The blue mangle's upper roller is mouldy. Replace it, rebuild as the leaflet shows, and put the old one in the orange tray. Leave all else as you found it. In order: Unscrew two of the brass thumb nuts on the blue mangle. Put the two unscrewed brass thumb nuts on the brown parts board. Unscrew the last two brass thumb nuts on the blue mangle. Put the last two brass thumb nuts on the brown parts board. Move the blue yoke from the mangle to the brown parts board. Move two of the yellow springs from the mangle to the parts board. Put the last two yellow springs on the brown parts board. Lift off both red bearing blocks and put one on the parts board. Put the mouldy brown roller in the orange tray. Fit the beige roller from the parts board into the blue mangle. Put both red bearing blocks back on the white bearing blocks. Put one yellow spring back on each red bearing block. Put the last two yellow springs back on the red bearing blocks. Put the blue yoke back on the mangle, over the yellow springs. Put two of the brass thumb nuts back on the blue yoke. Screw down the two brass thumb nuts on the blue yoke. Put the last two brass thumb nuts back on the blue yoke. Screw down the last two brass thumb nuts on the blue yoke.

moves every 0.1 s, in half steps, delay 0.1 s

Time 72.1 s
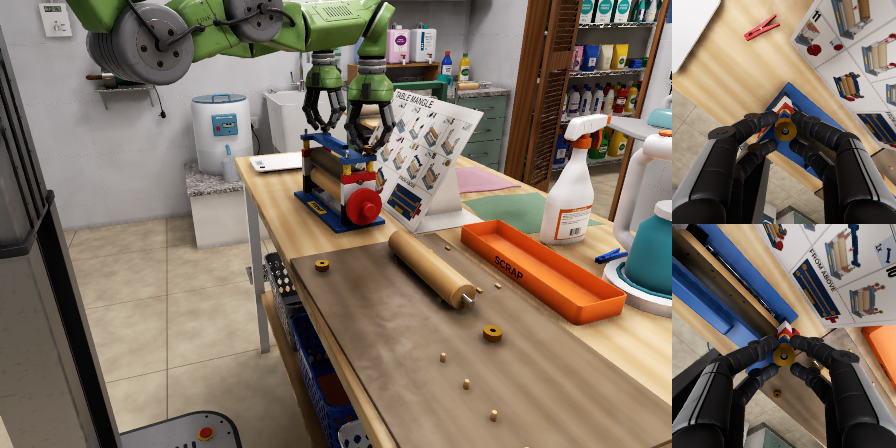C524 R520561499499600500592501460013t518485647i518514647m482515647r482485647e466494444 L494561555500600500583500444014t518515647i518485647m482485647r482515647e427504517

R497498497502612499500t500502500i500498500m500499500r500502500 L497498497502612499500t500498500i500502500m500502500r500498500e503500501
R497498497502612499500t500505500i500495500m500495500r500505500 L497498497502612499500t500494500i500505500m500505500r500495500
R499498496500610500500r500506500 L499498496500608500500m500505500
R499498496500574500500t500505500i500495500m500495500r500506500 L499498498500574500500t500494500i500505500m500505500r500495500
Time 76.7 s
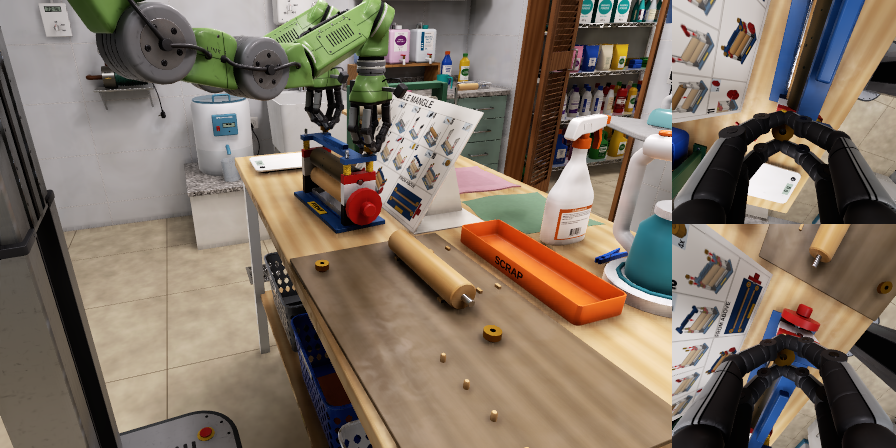C524 R520562498500600500441500419000t519498646i518505647m482502645r482494647e467516445 L494561555500600500428500430000t519506646i518495646m482492647r482502644e430522519

R497500499500562500500t499495499i500501498m500505499r500500497 L496502499500562500500t500504501i500495501m500498500r500507502
R497500499500602500500t499488500i500509500m500512501r500491499 L496502499500602500500t500508500i500492501m500494500r500511502
R497498499500610500500t499488501i500512502m500512502r500488501 L497500499500610500500i500492500m500494500
R497498499500612500500t499489502i500513502m500512503r500488502 L497498497500610500500t500505500i500493500m500495500
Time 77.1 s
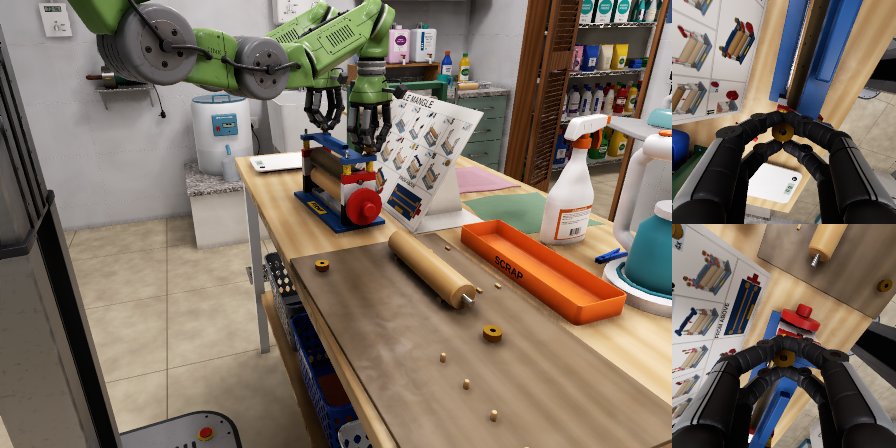C524 R520562498500600500425500434000t519493645i518505645m482506644r482495645e467515445 L494561555500600500415500448003t519509647i518490647m482490647r482508646e430521518

R497498499500610500500t500496501i500509501m500506501r500492501 L497496497501608497500r500503500
R499498496500610500500t500500501i500502500m500501500r500498500 L499496496499608498500i500499500
R499498496500610500500t500502500i500499500m500499500r500501500 L499498498500608500500i500501500r500501500
R499498496500610500500 L499498498502608499500
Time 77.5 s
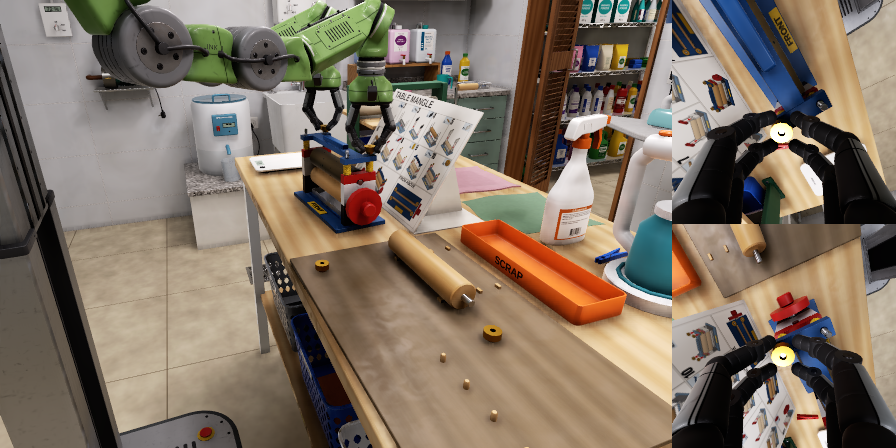C524 R520562499500600500401500511017t518484647i518517647m482516647r482483647e466512444 L493561555500600500404500526014t519514647i518484647m482486647r482514646e429518518

R499498498500608500500i500498500 L499500496502608499500e497476499
R499498496500608500500 L497498497500608500500
R497498497500610500500 L497496499500608500500
R497500497500610500500 L497498499502608499500
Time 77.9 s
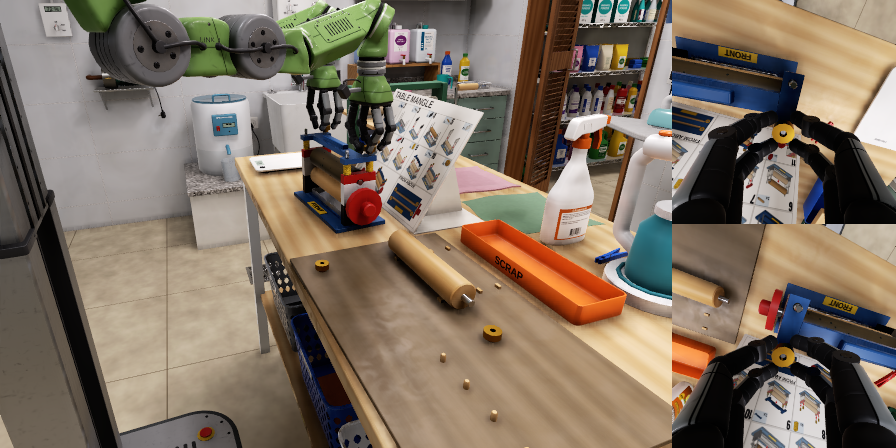C524 R520562499500600500440500580013t518486647i518515647m482515647r482485647e466507444 L494561555500600500453500588013t519514647i518485647m482485647r482514646e428513517

R499498498500608500500 L499498496501608497500
R499498496500608500500 L499500496500608500500
R499498496500610500500 L499498498500608500500
R497498499500610500500 L499496498502608499500
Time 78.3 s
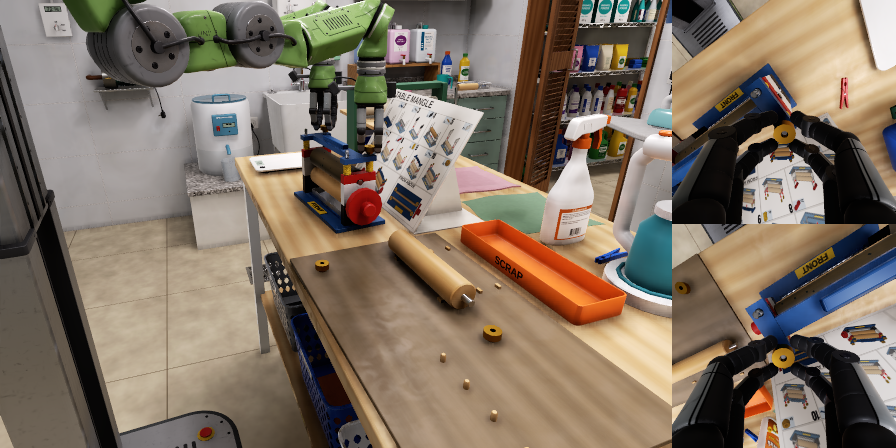C524 R520562498500600500517500599013t518486647i518515647m482515647r482485647e465503444 L494561555500600500531500595013t519514647i518485647m482485647r482514646e427510517

R499498498500610500500 L497498497501608497500
R499498496500610500500 L497498497500608500500
R497498497500610500500 L497498497500608500500e503474501
R497498497499608498500 L499498496500608500500e503486501
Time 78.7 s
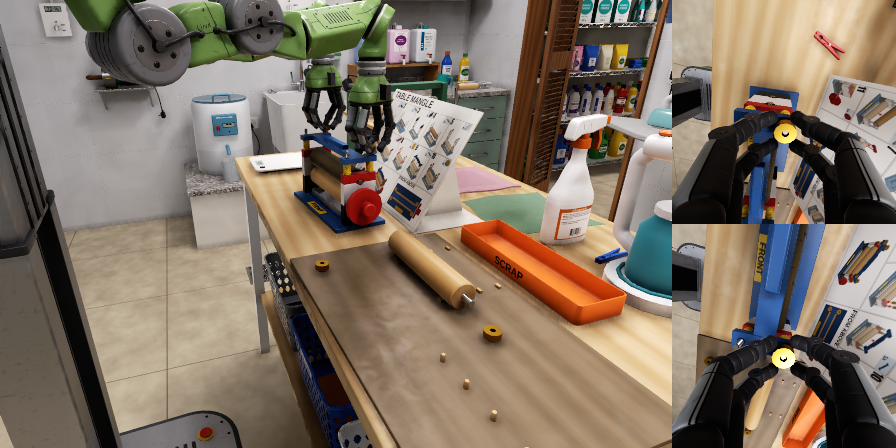C524 R520562499499600500584501555013t518486647i518515647m482515647r482485647e466498444 L494561556500600500590500543013t519514647i518485647m482485647r482514646e427506517

R499498496499608498500 L499498498501608497500
R499498498502610499500 L499498498501608497500e503500501
R499496498502610499500t500503500i500497500m500497500r500503500 L497498497500608500500t500497500i500503500m500503500r500498500
R497500497500610500500t500505500i500495500m500495500r500505500 L497500497500608500500t500495500i500505500m500506500r500496500e505502502
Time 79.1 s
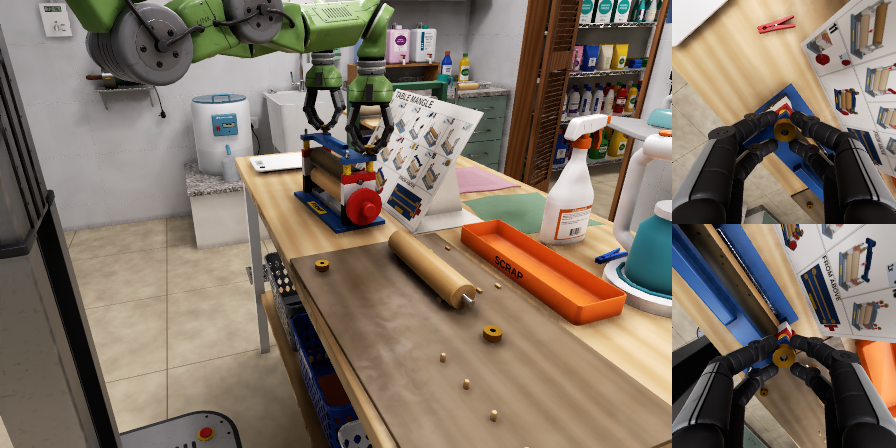C524 R520562499500600500597500477013t518486647i518515647m482515647r482485647e465495444 L494561556500600500594500465013t519514647i518485647m482485647r482514646e427504517

R497500497500602500500t500505500m500495500r500505500 L499498498500600500500t500495500i500505500
R497498497500564500500t500505500i500495500m500494500r500505500 L497498499500564500500t500495500i500505500m500506500r500495500
R499498496500522500500t500505500i500495500m500494500r500505500 L499496496500524500500t500495500i500505500m500506500r500495500
Rt500505500i500495500m500494500r500505500 L497498497t499495500i500505500r500495500
